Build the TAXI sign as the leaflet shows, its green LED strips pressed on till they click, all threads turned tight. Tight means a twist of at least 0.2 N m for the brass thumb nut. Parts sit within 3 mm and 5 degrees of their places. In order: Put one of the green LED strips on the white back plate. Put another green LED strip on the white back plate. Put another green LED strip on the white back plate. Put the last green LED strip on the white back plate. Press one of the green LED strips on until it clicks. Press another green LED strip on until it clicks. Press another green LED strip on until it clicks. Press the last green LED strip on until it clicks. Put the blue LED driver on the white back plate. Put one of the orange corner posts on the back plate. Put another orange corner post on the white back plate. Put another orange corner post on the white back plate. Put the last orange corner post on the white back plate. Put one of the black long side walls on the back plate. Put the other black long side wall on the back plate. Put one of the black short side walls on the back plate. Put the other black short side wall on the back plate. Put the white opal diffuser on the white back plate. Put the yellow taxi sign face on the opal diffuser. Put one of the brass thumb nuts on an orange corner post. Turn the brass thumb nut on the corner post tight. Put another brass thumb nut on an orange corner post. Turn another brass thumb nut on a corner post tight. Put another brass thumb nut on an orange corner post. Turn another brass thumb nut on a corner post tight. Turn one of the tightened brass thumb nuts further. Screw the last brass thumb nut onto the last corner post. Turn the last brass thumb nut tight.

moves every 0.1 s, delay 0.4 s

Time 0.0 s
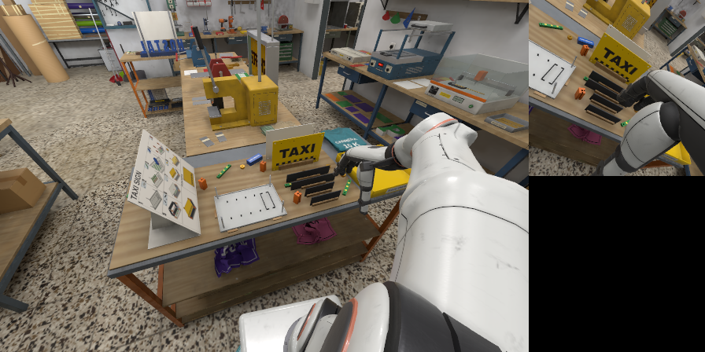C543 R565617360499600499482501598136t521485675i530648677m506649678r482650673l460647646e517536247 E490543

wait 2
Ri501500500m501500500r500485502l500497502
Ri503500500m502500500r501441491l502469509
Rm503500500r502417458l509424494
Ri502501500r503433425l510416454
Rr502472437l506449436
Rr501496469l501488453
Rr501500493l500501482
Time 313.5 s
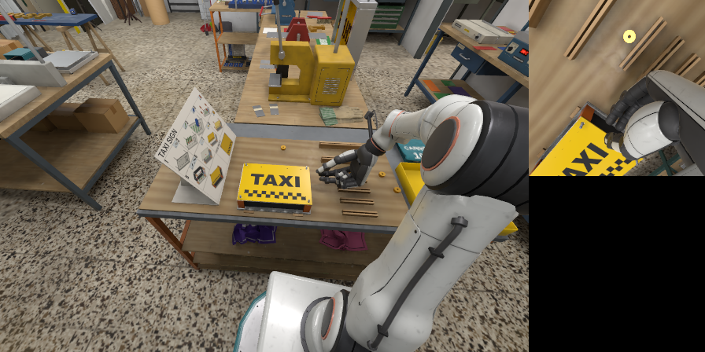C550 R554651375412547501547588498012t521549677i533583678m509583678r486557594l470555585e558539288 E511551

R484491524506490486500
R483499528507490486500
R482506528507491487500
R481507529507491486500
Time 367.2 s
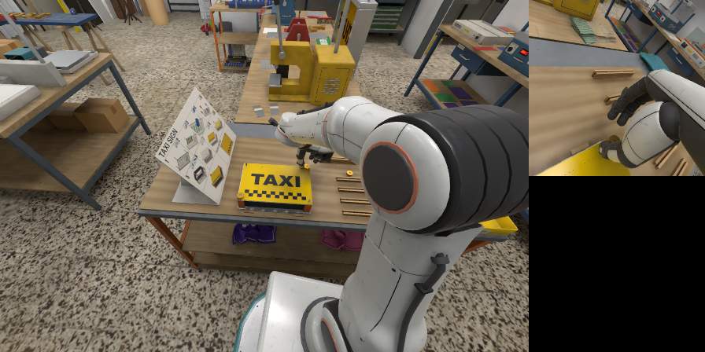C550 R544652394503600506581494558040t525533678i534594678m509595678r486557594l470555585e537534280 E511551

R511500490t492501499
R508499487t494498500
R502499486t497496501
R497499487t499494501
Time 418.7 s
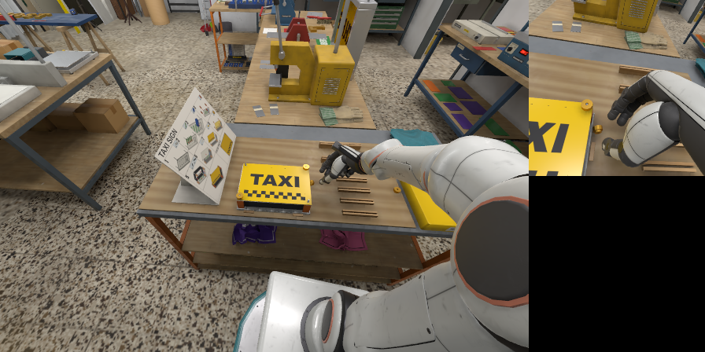C550 R555650372459591505533510594034t521539677i533594679m509595678r486557594l470556585e545530258 E511551

R506509510503483507500
R505512509503484507500
R504516506503488505500
R502516503502492504500
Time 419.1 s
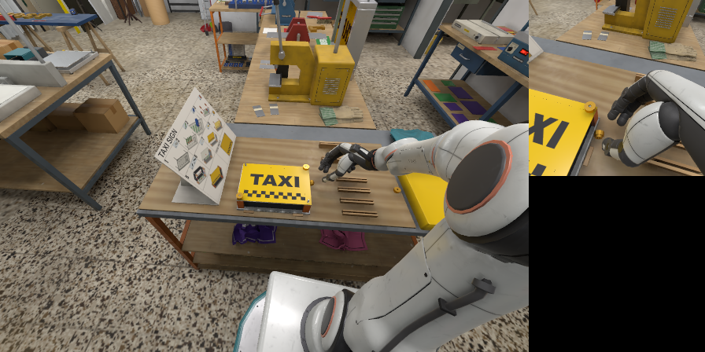C550 R557652377450587498508507599034t521539677i533594679m509595678r486557594l470556585e553533272 E511551

R500509501
R500502499
hold
R500499499
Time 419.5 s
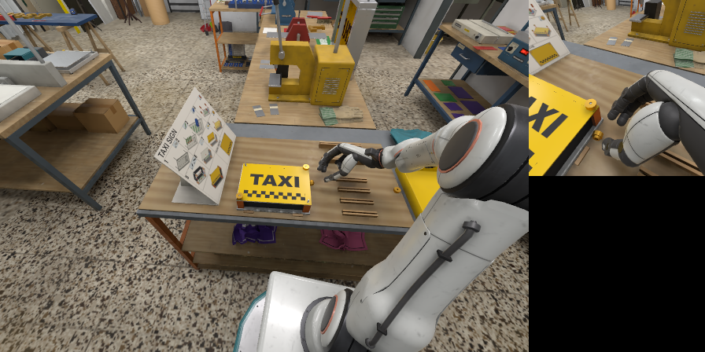C550 R559657380444582490484502599034t521539677i533594679m509595678r486557594l470556585e563539287 E511551

hold
hold
R499499499
hold
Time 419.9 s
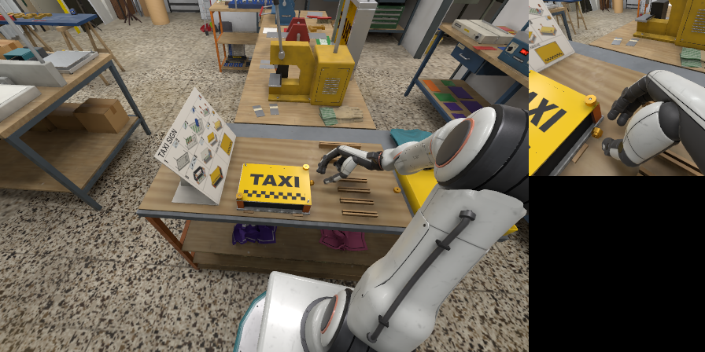C550 R559659381443581488481501598034t521539677i533594679m509595678r486557594l470556585e565541290 E511551

R499499499
hold
R499499499500499500500
Rt500502500i500497500m500498500
R496500499500503496500i500497499m500498499
R491500498501507490500t500507499i500495499m500496499r500501498l500500498
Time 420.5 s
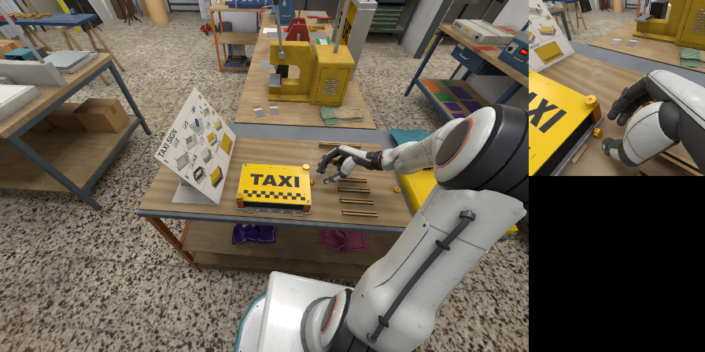C550 R558659381443581488482501598034t521539677i533594679m509595678r486557594l470556585e565541290 E511551

R487500496501509487500t500502500i500498500m500497500r499500500l501500500
R487500495501510486500t500504499i500498500m500498500r499500500l500500499
R486501496501510485500t500499500i500501500r500500501l500500501
R486501496502510485500
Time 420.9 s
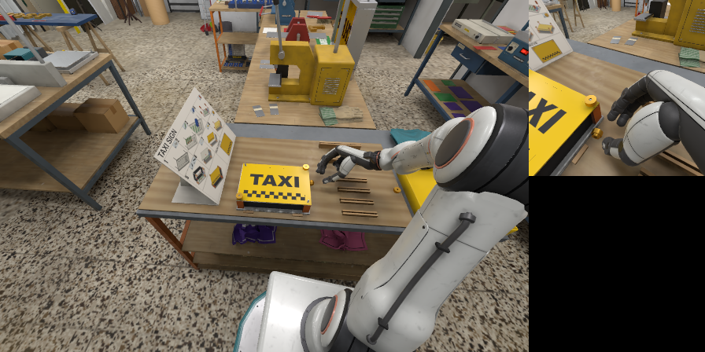C551 R557660381446584490484502599030t521541677i533591678m509593678r486557594l470556585e564541289 E511551

R488504497501508489500
R490509498501505492500
R493512499501502495500
R496513499
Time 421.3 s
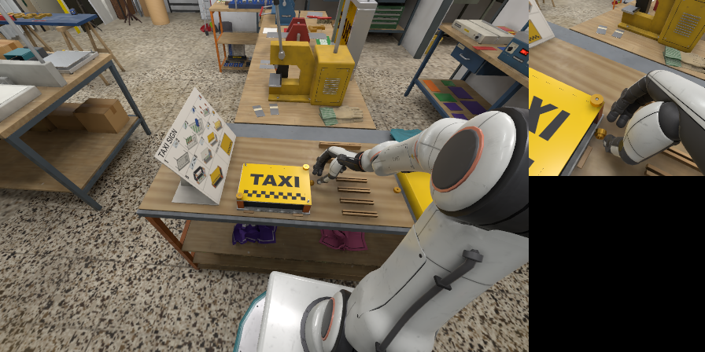C550 R553661380464593498499502600025t521544676i533590678m509590678r486557593l469556585e553534278 E511551

R498512500500500500500
R499511499
R500506499
hold
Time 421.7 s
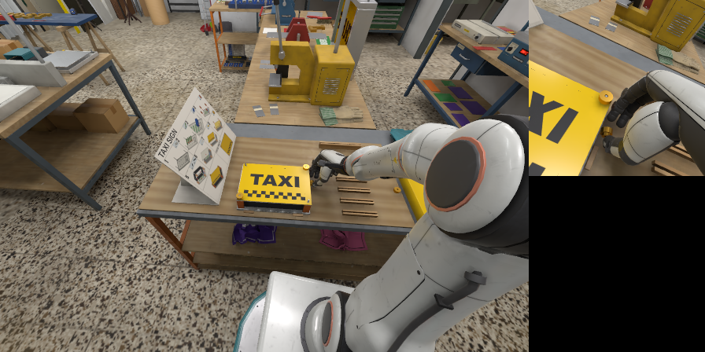C550 R549665380474597501506501600026t521543676i533590678m509590678r486557593l469556585e549533274 E511551

hold
hold
R500502499
Rt500501500i500499500m500498500
